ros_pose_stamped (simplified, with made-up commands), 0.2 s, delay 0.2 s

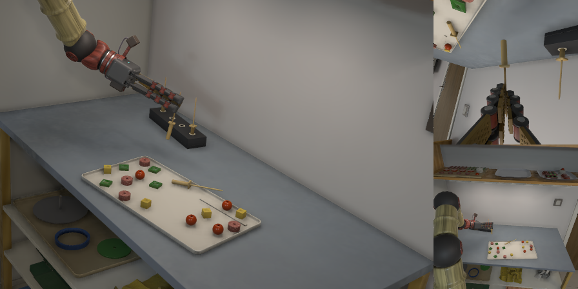R 725 167 151, 74 -56 -37, 52 83 -21, 2. Base. Camera 134 -1196 691, 43 81 -40, 90 -42 12
pose: {position: {x: 0.7249, y: 0.1668, z: 0.1511}, orientation: {x: 0.174, y: 0.809, z: -0.239, w: 0.509}}
gripper: {position: 0.0016}
base: {forward: 0.0000, left: 0.0000, turn_left: 0.000}

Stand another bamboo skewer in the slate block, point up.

pose: {position: {x: 0.7583, y: 0.2246, z: 0.1543}, orientation: {x: 0.090, y: 0.799, z: -0.133, w: 0.580}}
gripper: {position: 0.0000}
base: {forward: -0.0001, left: 0.0001, turn_left: 0.000}
